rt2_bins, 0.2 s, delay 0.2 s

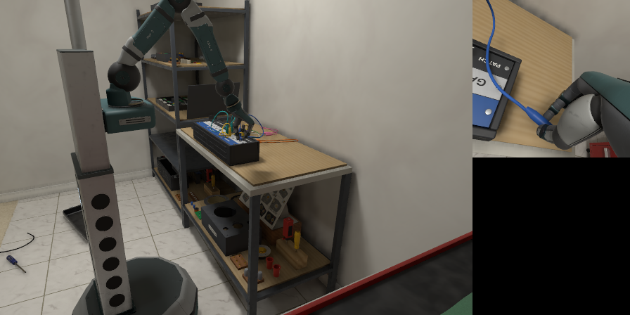R 499 -119 945, -14 16 -98, 88 -43 -20, 2, tips 15 35 123, 16 58 124, 6 45 63. Base. Camera -190 -1230 1339, 48 80 -35, 86 -51 0

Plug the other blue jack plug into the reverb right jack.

0 105 144 110 129 139 142 255 128 128 128 128 128 128 128 128 128 128 128 128
